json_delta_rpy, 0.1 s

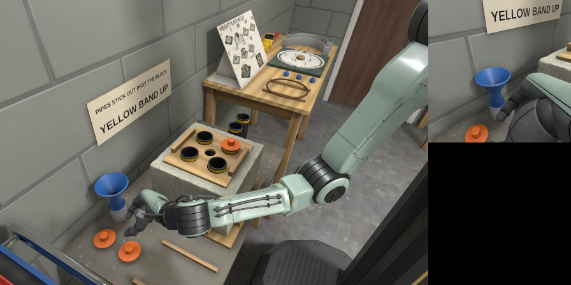R 625 373 145, 51 40 -77, 61 -79 0, 21, tips 20 28 149, 20 85 150, 8 52 89, -13 48 79. Base. Camera 242 674 800, 33 -71 -62, -89 -46 6

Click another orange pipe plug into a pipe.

{"arm": {"position": {"x": 0.2, "y": 0.0, "z": -8.0}}}
